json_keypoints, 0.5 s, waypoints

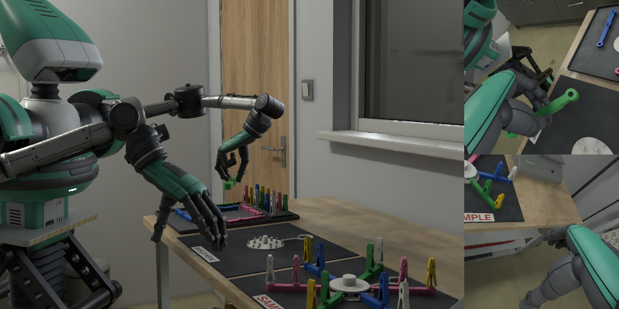R 525 -285 186, 0 0 -100, 100 0 0, 96, tips 15 -12 123, 21 106 124, 4 106 125, -13 107 122, -28 104 102. L 401 298 187, 0 0 -100, 99 14 0, 10, tips 15 -34 124, 24 -60 125, 7 -60 125, -10 -43 56, -22 -42 51. Base. Camera 897 -1098 441, -33 93 -13, 94 33 -2
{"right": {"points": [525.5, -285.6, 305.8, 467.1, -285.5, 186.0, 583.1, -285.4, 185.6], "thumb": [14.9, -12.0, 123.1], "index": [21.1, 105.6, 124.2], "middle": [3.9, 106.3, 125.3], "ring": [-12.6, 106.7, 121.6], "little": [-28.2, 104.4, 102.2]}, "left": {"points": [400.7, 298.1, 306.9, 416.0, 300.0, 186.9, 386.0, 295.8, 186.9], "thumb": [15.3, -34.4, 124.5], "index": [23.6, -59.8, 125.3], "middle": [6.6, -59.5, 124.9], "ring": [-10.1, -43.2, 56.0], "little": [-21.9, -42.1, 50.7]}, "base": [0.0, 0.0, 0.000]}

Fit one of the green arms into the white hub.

{"right": {"points": [524.5, -285.1, 306.4, 466.2, -285.1, 186.6, 582.2, -285.0, 186.3]}, "left": {"points": [399.5, 298.7, 307.2, 409.8, 299.8, 187.2, 390.0, 297.1, 187.2], "thumb": [15.4, -41.2, 122.9], "index": [22.8, -56.2, 124.0], "middle": [6.3, -55.6, 123.1], "ring": [-10.2, -43.5, 55.9], "little": [-21.5, -42.1, 50.6]}, "base": [43.6, -26.6, -0.022]}
